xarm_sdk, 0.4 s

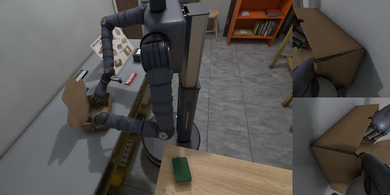R 513 -3 798, 73 -5 -69, -8 98 -16, 50, tips 15 21 124, 21 89 125, 4 82 125, -12 71 122, -27 77 110. L 489 231 783, 69 24 -69, -11 97 23, 5, tips 13 -39 122, 20 -60 124, 4 -58 124, -12 -56 120, -27 -60 109. Base. Camera 53 734 1583, 10 -67 -73, -99 -2 -12
right.set_servo_cartesian([513.4, -2.5, 798.1, -167.1, 45.3, -166.2])
right.set_gripper_position(440)
right.move_thumb(15.0, 20.6, 124.1)
right.move_index(21.4, 89.0, 125.3)
right.move_middle(3.8, 81.6, 125.1)
right.move_ring(-12.4, 70.6, 121.9)
right.move_little(-27.4, 76.5, 109.5)
left.set_servo_cartesian([488.7, 230.6, 782.8, 161.5, 43.6, 173.7])
left.set_gripper_position(43)
left.move_thumb(12.9, -38.9, 122.0)
left.move_index(19.9, -59.7, 123.5)
left.move_middle(4.3, -57.8, 123.8)
left.move_ring(-12.3, -55.6, 120.0)
left.move_little(-27.1, -59.9, 108.9)
base.move(0.0, 0.0, 0.0)

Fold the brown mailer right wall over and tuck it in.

right.set_servo_cartesian([514.0, -4.5, 795.9, -165.5, 44.8, -165.8])
right.set_gripper_position(405)
right.move_thumb(15.1, 24.9, 124.1)
right.move_index(21.4, 87.4, 125.5)
right.move_middle(3.9, 81.4, 125.1)
right.move_ring(-12.4, 71.3, 121.4)
right.move_little(-27.5, 70.2, 109.5)
left.set_servo_cartesian([487.7, 229.6, 775.8, 161.0, 44.4, 173.0])
left.set_gripper_position(4)
left.move_thumb(14.5, -58.1, 113.6)
left.move_index(20.0, -51.2, 120.5)
left.move_middle(4.6, -52.7, 121.4)
left.move_ring(-12.3, -55.1, 119.8)
left.move_little(-27.2, -59.9, 108.9)
